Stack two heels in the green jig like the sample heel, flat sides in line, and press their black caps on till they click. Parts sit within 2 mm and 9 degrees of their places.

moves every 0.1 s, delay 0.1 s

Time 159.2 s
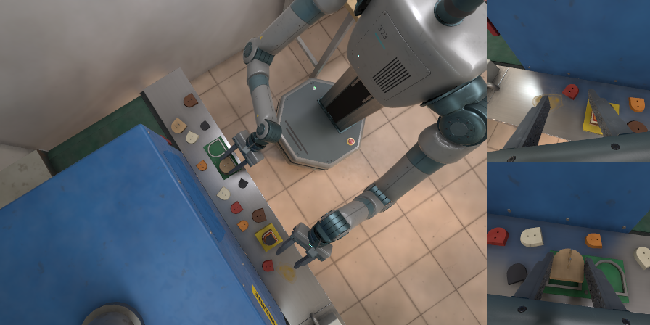C584 R489778275442572463446500584055e521752382 L545753189459573445420500560068e635758246

hold
hold
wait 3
R500499502
R500500503
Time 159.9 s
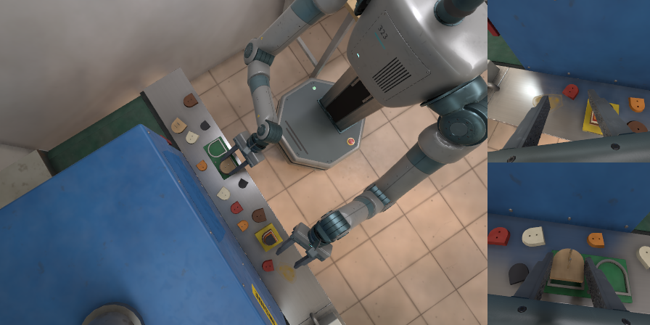C584 R489779275442572462446501584055e521752382 L545753189459573445420500560068e635758246

hold
hold
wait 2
R500501501
R501503501
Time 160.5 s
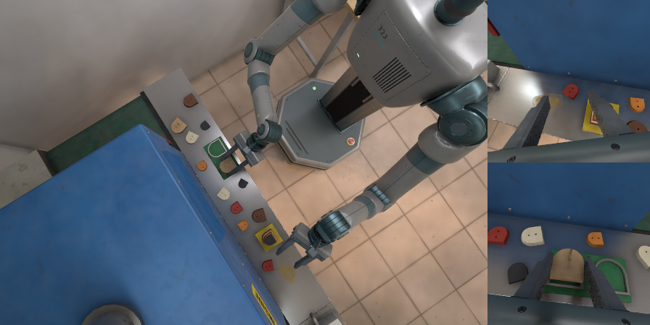C584 R489779275442572462446501584055e521752383 L545753189459573445420500560068e635758246

R501506501
R501506501
R500506501
R500506501
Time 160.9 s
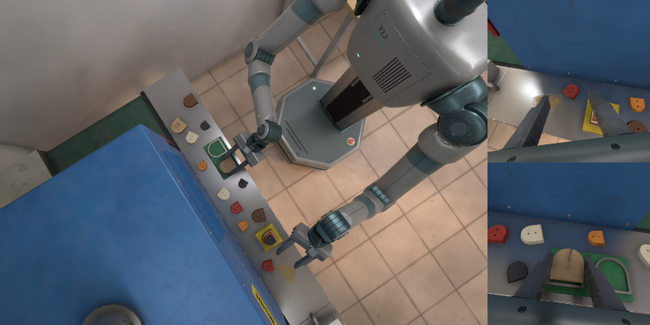C584 R489781275442572462446501584055e522752383 L545753189459573445420500560068e635758246

R500506501
R500506501
R500506501
R500506501
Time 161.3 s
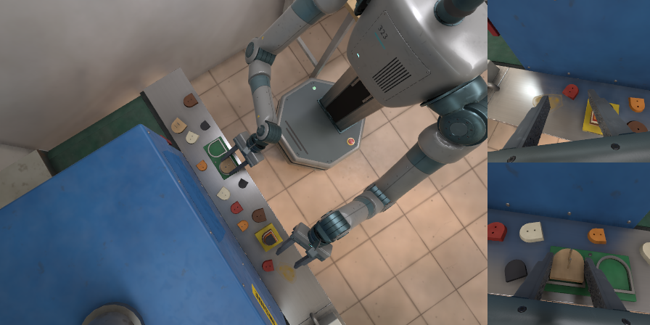C584 R489783275442572462446501584055e523753384 L545753189459573445420500560068e635758246

R501505501
R501504501
hold
hold
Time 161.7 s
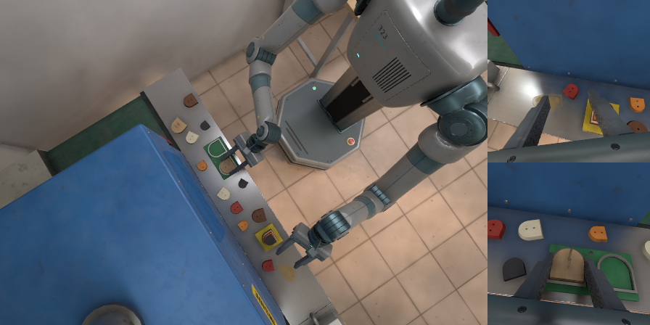C584 R489785275442572462446501584055e524753384 L545753189459573445420500560068e635758246

hold
hold
R501500501500500500512
hold
hold
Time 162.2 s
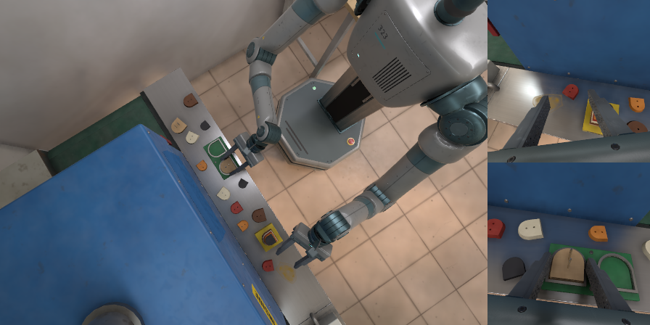C584 R489785275442572462446500584067e524753384 L545753189459573445420500560068e635758246

hold
R501497501
R503489505
R504480512500499500500e492496507
R500471523500498500500e485492519
R493466534500496500500
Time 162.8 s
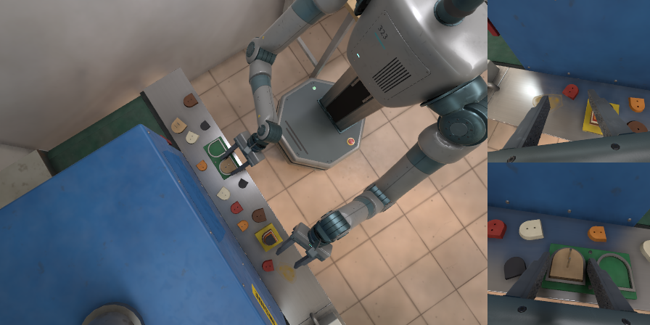C584 R490782277442572462446501584067e522753386 L545753189459573445420500560068e635758246

R481466543500494500500
R471470548500492500500
R462476550500491500500e469473562
R457481550500491500500e471468565
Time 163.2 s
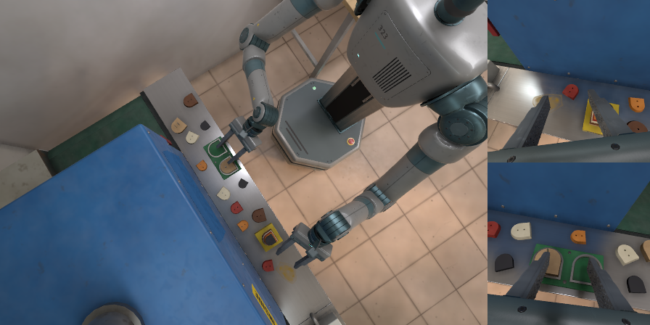C584 R483771291445572458440501580067e513747403 L545753189459573445420500560068e635758246

R453486549500491500500e474465565
R451491547500492500500e479463562
R449495545500492501500e483462559
R448499543500492501500
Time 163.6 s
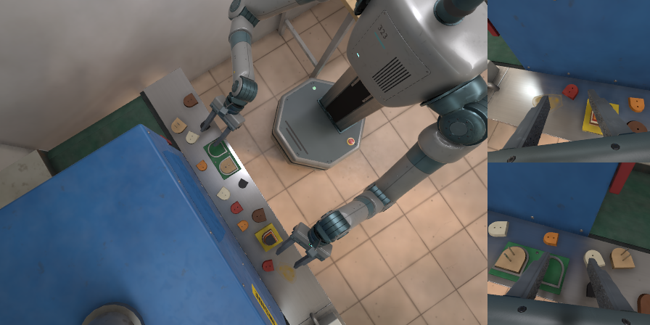C584 R468767307449572453432501573067e505735424 L545753189459573445420500560068e635758246

R445503541500492500500
R445507537500492500500
R448510529500493500500
R455513519500495501500
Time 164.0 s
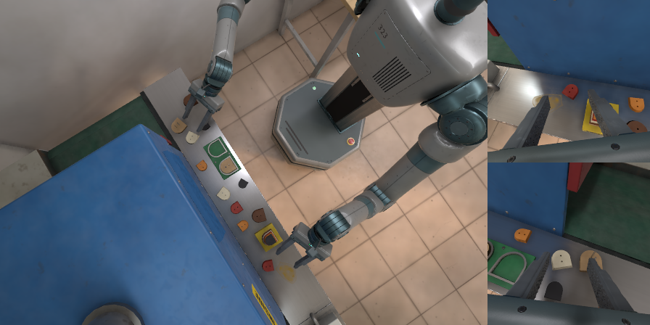C584 R449769320454572448425500566067e502723438 L545753189459573445420500560068e635757246

R466514509500497500500
R477514502
R488508498
R495504498500500501500
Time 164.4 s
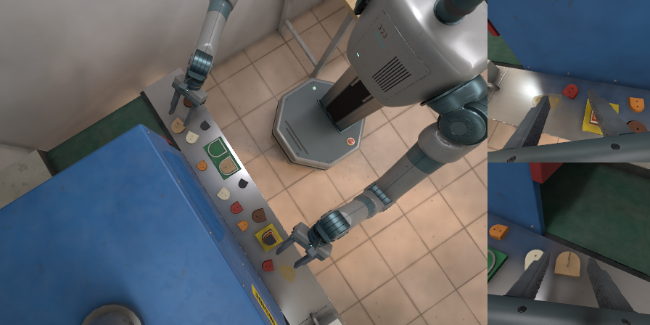C584 R438774323456572446423500564067e500722437 L545753189459573445420500560068e635757246

hold
hold
hold
hold
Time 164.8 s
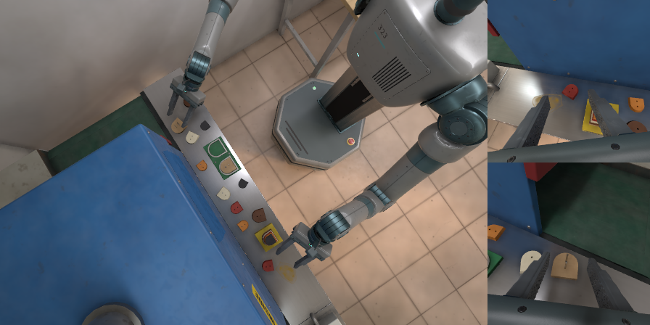C584 R437775322456572446423500564067e500722437 L545753189459573445420500560068e635757246

hold
hold
R502498500
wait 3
R497509494500500500504
R494520490
